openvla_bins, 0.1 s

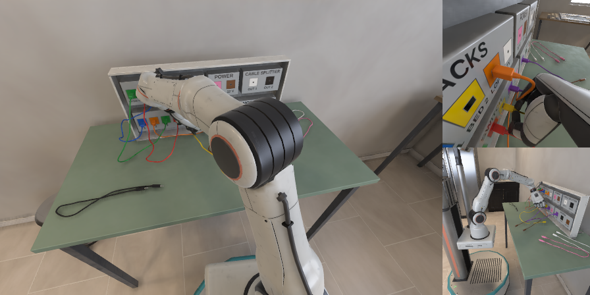R -146 -105 818, -28 33 90, 96 1 30, 0, tips 24 55 155, 26 77 156, 9 62 92, -14 59 82, -31 58 74. Base. Camera 583, 0 -72 -70

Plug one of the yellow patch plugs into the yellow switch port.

128 127 128 128 128 128 0 128 128 128 128 128 128 128 128 128 128 128 128 128 128 128 128 128 128
